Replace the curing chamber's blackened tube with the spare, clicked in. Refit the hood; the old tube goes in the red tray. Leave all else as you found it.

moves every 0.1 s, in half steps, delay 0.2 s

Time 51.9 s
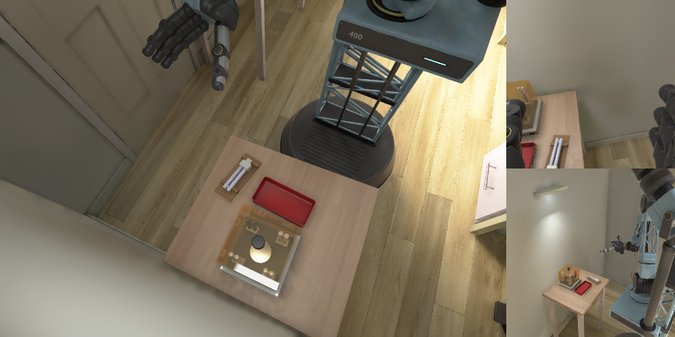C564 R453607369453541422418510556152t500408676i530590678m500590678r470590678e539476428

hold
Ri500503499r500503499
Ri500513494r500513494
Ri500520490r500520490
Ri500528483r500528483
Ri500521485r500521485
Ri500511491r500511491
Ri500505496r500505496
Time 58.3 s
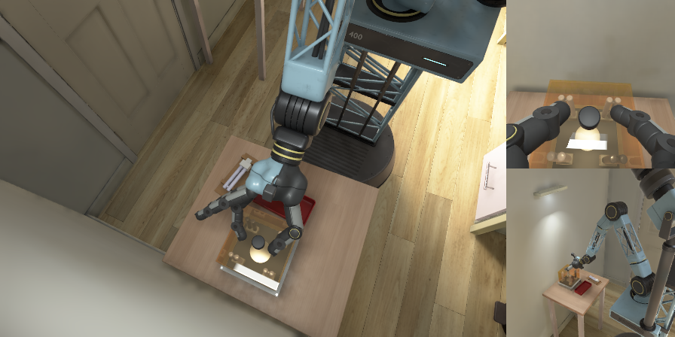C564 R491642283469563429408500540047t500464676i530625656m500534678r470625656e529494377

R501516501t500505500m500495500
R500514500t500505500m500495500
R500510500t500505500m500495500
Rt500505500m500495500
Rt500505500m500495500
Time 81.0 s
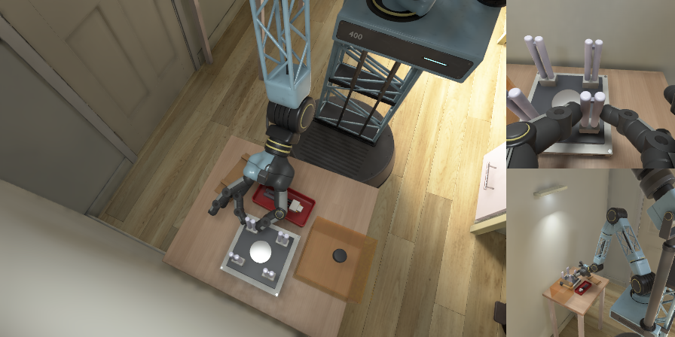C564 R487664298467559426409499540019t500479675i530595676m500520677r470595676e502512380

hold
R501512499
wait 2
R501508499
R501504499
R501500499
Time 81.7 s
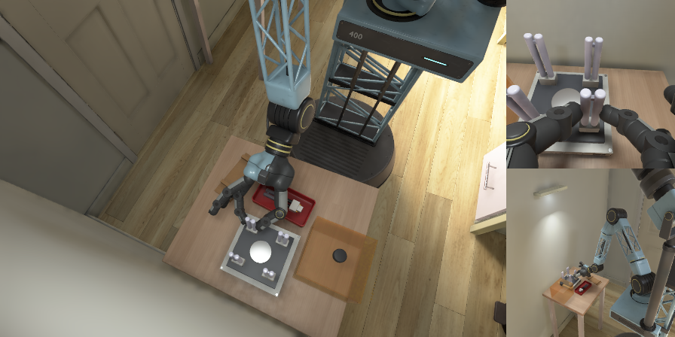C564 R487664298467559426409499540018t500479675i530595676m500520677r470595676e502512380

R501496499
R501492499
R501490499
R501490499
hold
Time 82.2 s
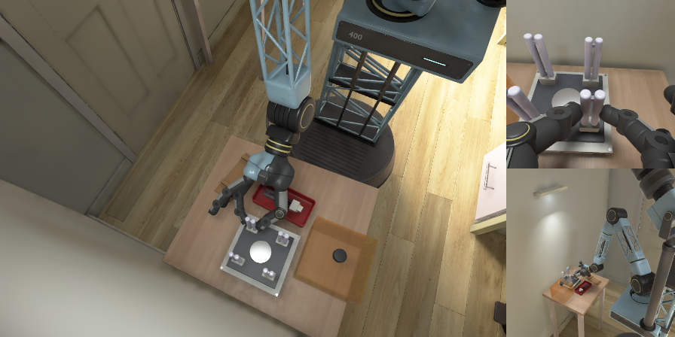C564 R487664298467560427409499540018t500479675i530595676m500520677r470595676e503511380

hold
R500494497499500501500t500510496m500483494
R500496497t500499500m500499500
Rm500501500
Rt500499500
Rt500499500m500500499
Rt500498500i500502499m500500499r500502499
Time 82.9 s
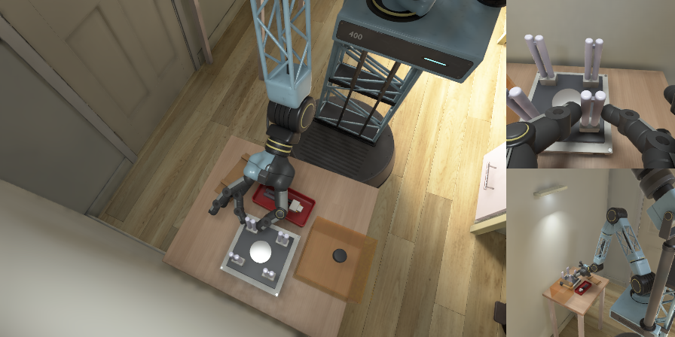C564 R487663298467560427409499540023t500477675i530595676m500523678r470595676e503511380

R500494500t500494500i500504498m500503499r500504498
R501484501t500490500i500516492m500508500r500516492
R501468501t500489500i500520489m500512500r500520489
R501454499t500489500i500516490m500511500r500516490
R507440496i500514490m500506500r500514490
R517432492501500499500i500510492r500510492
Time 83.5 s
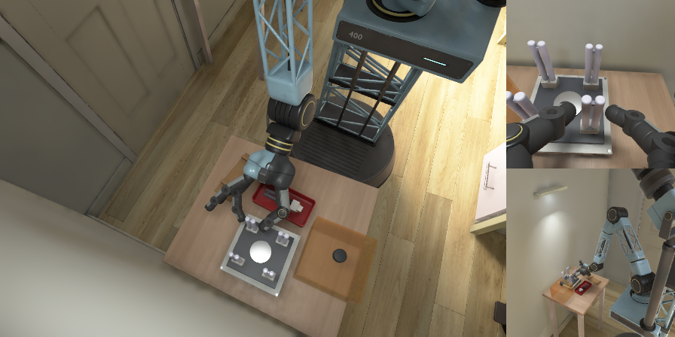C564 R487660298467559427409499541039t500469676i530609669m500530678r470609669e505508382

R537434486i500507494r500507494
R555442476503500497500
R576458466i500503497r500505496
R589472462i500503497r500505496
R598490459503500500500i500503497
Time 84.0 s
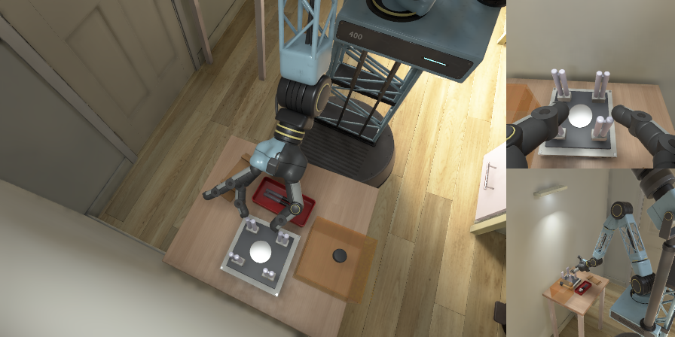C564 R495643294468561427409500541052t500461676i530620661m500536678r470620661e522493386

R601500456r500502498
R602510455503500500500i500503497
R599514458501500499500i500503497
R588514463501500499500i500503497
R574512469501500499500i500503497
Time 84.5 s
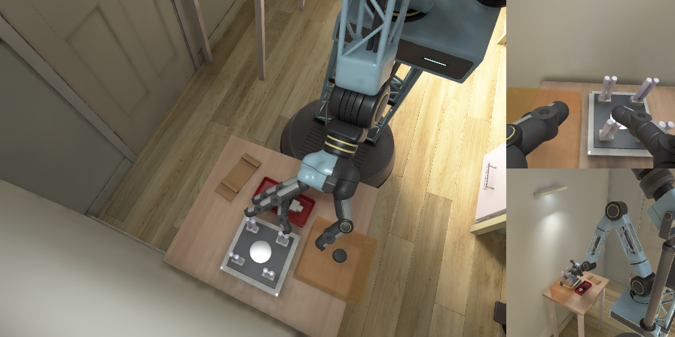C564 R518642285468562428409500541052t500461676i530618663m500536678r470624657e534492376

R554510478i500504496
R535506485
R516502493i500506495
R506500497500498500500
hold
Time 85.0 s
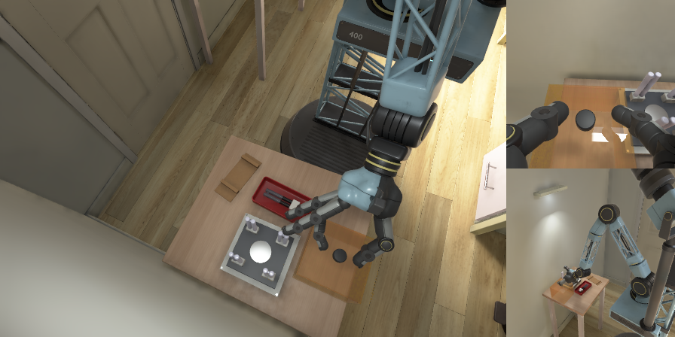C564 R535645277468563429409500541052t500461676i530615665m500536678r470624657e542494366

Ri500505496
Ri500505496
R500504500t500503500i500506494m500497500
R499514501t500505500m500496500e501508487
R499524501e496516479
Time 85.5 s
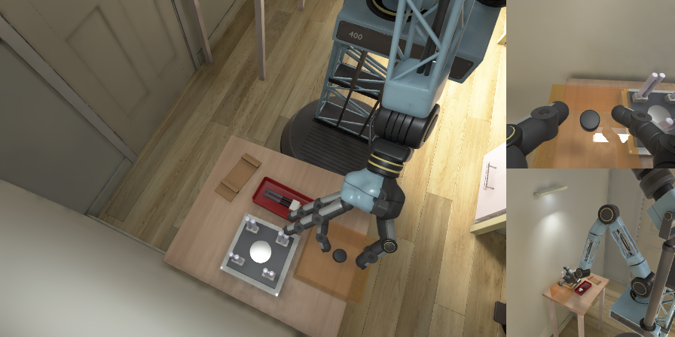C564 R535645277469563429408500540052t500461676i530621660m500536678r470624657e542494366

R500532500t500505500m500496500e486524472
R499534499t500505500m500496500
R499530499
R500520500t500504500m500496500
Rt500504500m500496500
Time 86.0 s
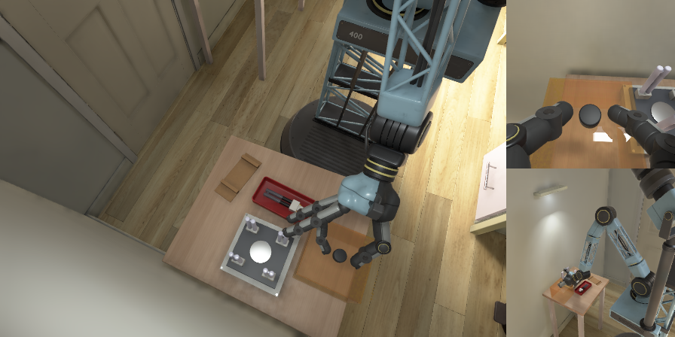C564 R535651277469563429408500540040t500467676i530619662m500531677r470624657e540499361

Rt500504500
Rt500504500m500496500
Rt500504500
Rt500504500m500496500
Rt500499500
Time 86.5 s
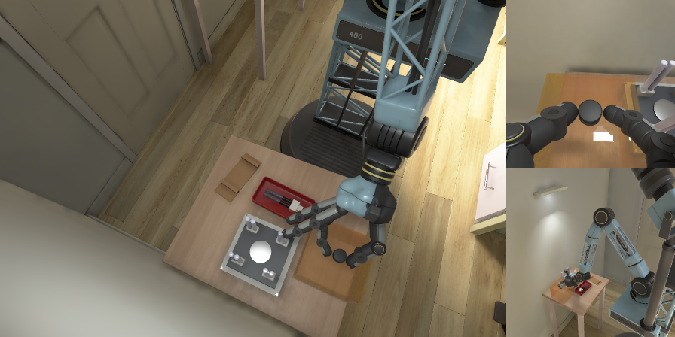C564 R535654277469563429408500540029t500473676i530619662m500525677r470624657e538501359

Rm500500501
R500496500t500507498i500504497m500490497r500497502
R500490500t500516495i500501500m500478492r500493506
R500474500t500522492i500496503m500470486r500493506
R500452500i500491507r500492506
R500428500t500521492i500492506m500470486r500492506
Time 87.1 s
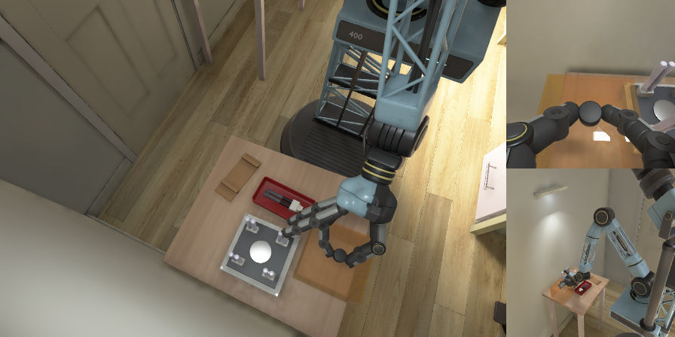C564 R535653277469563429408500540022t500476675i530621661m500521677r470620661e539500360

R500406503i500495503r500492506
R497394503i500498501r500492505
R494388503r500492505
R486392503i500503498r500492505
R472402503r500492505
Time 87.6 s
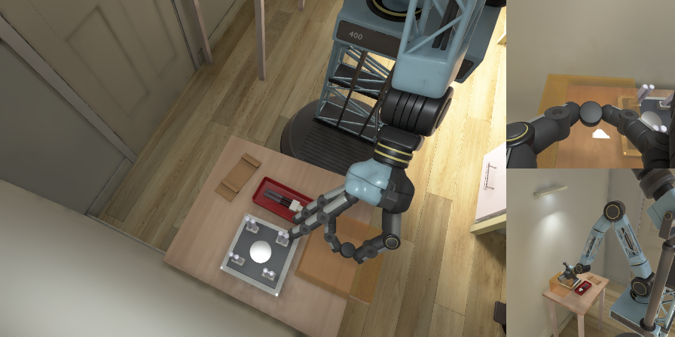C564 R535629277469563429408500540021t500477675i530604673m500521677r470607670e551483380

R449422506
R425444510
R407466514
R397480515
R394492515
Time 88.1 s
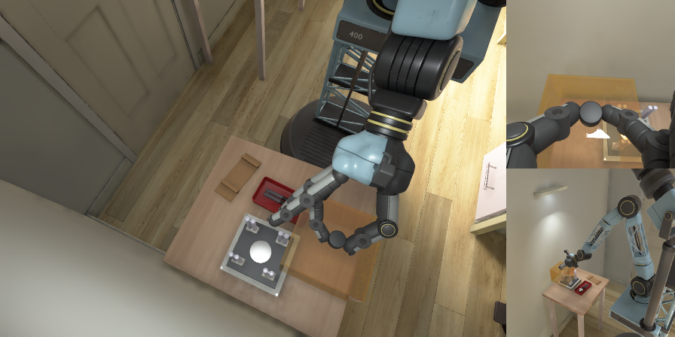C564 R523612279469563429408500540021t500477675i530605672m500521677r470599675e557476395

R395500514
R408504512
R424508511
R446508508
R466506506
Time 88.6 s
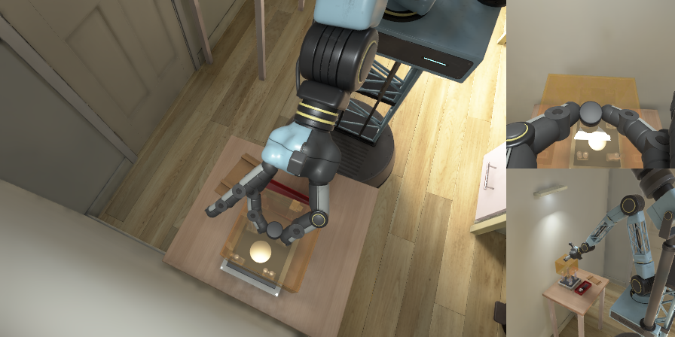C564 R496612282469563429408500540021t500477675i530605672m500521677r470599675e542479400

R483502503
R496500501500502500500
hold
R501498501
hold
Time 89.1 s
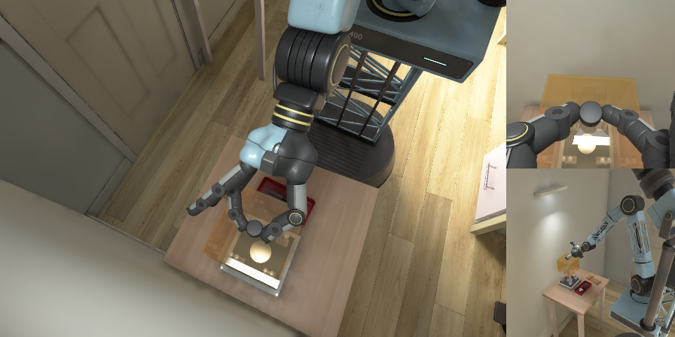C564 R491613283468563429409500541021t500477675i530605672m500521677r470599675e538480401

hold
R500504500
R500512500
R500528500500498500500
R501544499
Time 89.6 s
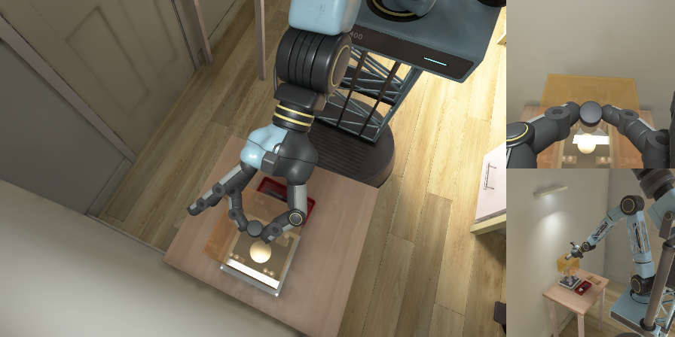C564 R491615283468563429409500541021t500477675i530605672m500521677r470599675e537481400

R501566499
R501578499501500501500
R500582503
R501576501
R500564503
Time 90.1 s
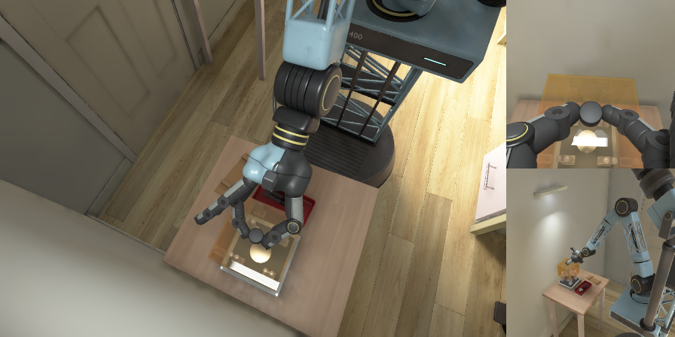C564 R491631282469564429408499540021t500477675i530605672m500521677r470599675e526489390

R501550501
R501534501
R501524501
R500518503
R500514503
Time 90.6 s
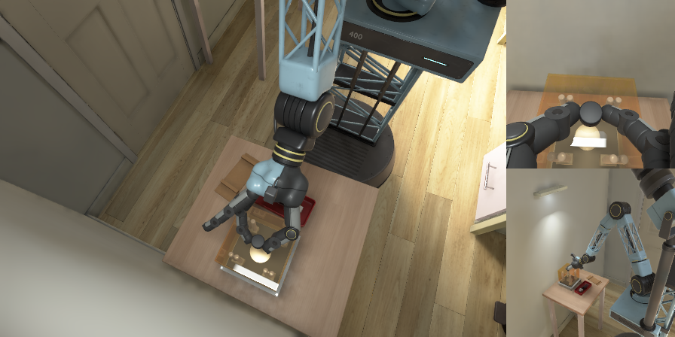C564 R491644282469563429408499540021t500477675i530605672m500521677r470599675e518497383

R501508501
R500504500
hold
hold
Rt500510496i500502499m500484494
Rt500501500i500501500m500499500
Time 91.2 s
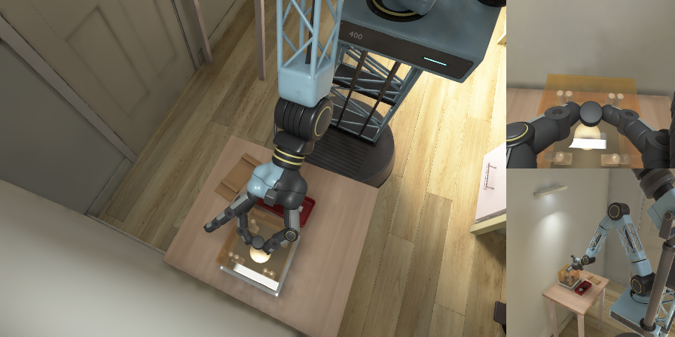C564 R491646282468563429408499540021t500477675i530605672m500521677r470599675e517498382

Rt500499500m500501500
hold
Rt500499500
R500500500t500499500i500502499m500501500r500502499
R501494501t500495500i500503498m500504500r500503498
R501486504t500490500i500509494m500509500r500514492
R503472508t500488500i500513491m500511500r500515491
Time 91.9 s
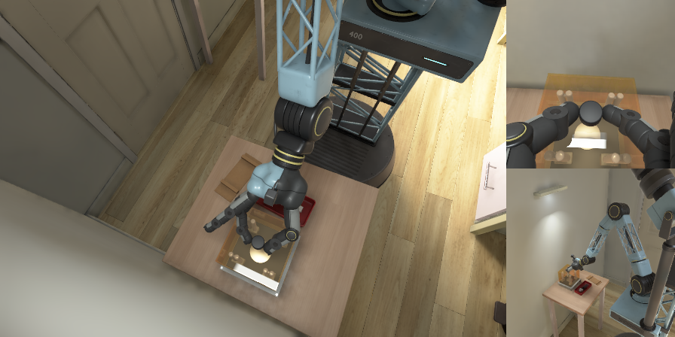C564 R491646283469564429408499540027t500474676i530605672m500524678r470599675e517498382

R506458514t500488500i500512490m500512500r500513491
R510444521t500488500i500510492m500512500
R513436527t500489500i500509492m500511500r500508494
R514438528i500509492r500509492
R511448525i500505496
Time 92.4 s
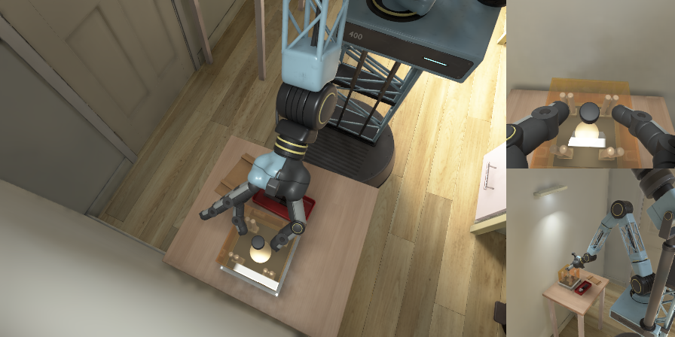C564 R493636286468563429408499540059t500458676i530618663m500540678r470616664e525490391

R510462518i500505496
R504476513i500503497
R501488504
Ri500502498
R500500500
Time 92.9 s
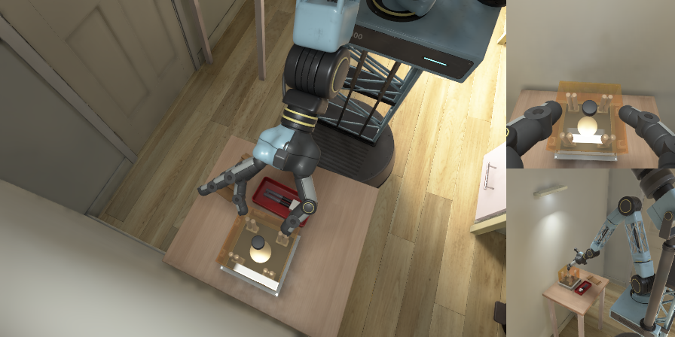C564 R495626291468563430408499540070t500453676i530623658m500545678r470624657e532483398

hold
hold
hold
hold
hold
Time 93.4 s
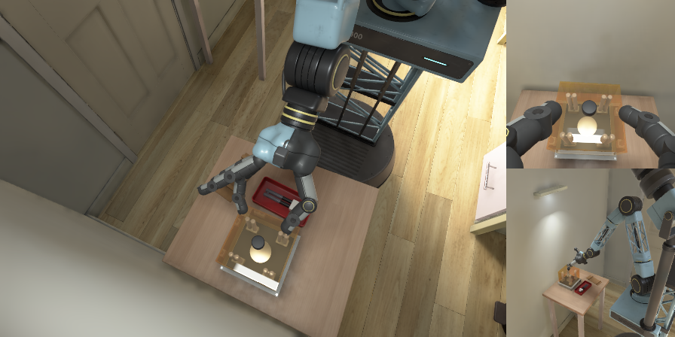C564 R495626291468564430408499540070t500453676i530623659m500545678r470624657e532483398

hold
hold
hold
hold
hold
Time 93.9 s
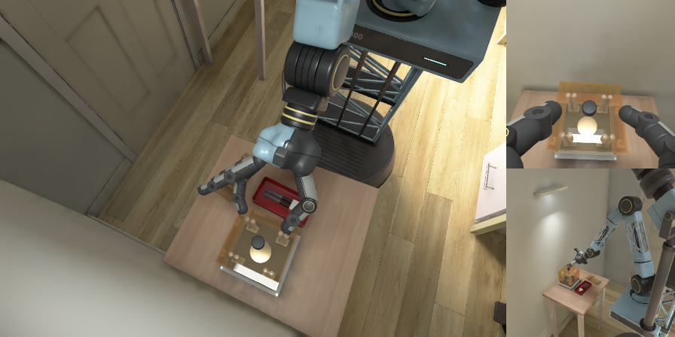C564 R495626291468564430408499540070t500453676i530623659m500545678r470624657e532483398

done
